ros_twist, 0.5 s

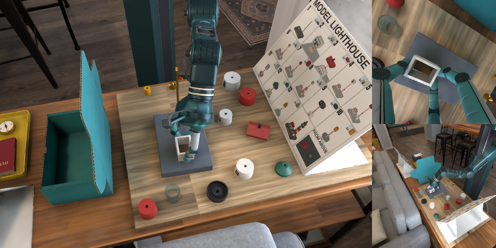R 190 -561 77, -25 -10 -96, -44 90 2, 43, tips 0 -61 153, 12 7 153, -13 7 153. Base. Camera 343 -1026 792, -18 57 -80, 96 29 -1

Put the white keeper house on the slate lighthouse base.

twist: {linear: {x: 0.000, y: -0.001, z: -0.019}, angular: {x: 0.00, y: 0.00, z: 0.00}}
gripper: {position: 0.029}
thumb: {thumb_x: 0.000, thumb_y: 0.000, thumb_z: 0.000}
index: {index_x: 0.000, index_y: 0.000, index_z: 0.000}
middle: {middle_x: 0.000, middle_y: 0.000, middle_z: 0.000}
cmd_vel: {linear: {x: 0.000, y: 0.000}, angular: {z: 0.000}}
